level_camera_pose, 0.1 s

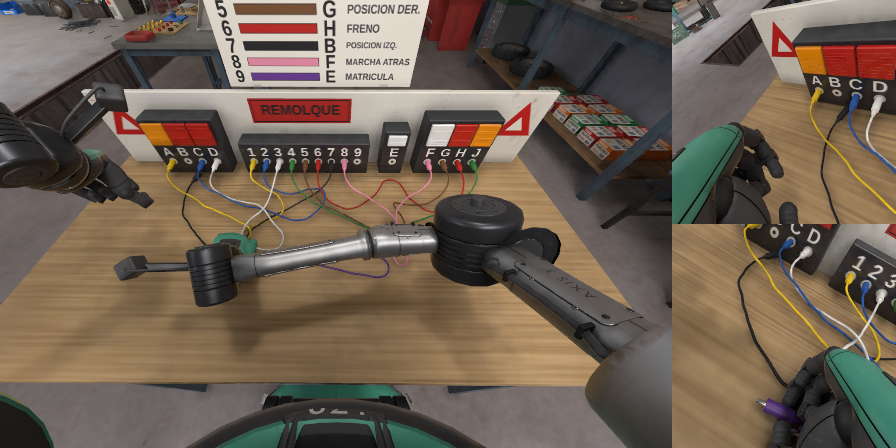R -226 456 231, -25 97 -2, -11 0 99, 5, tips 17 32 106, 18 61 108, 7 43 74, -10 40 66, -22 39 59. L -351 313 307, 16 97 19, 77 0 -64, 13, tips 17 -27 106, 18 -67 108, 6 -44 74, -10 -41 66, -22 -39 59. Base. Head 0 46. Camera 451, 0 79 61, 100 0 0
R443614308475597498489500599005t500500500i500500500m500500500r500500500l500500500 L412578327516597519577500436013t500500500i500500500m500500500r500500500l500500500 B500500500 E500500

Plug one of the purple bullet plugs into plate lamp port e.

R443614308475597497489500599000t501502501i501496500 Li500500501
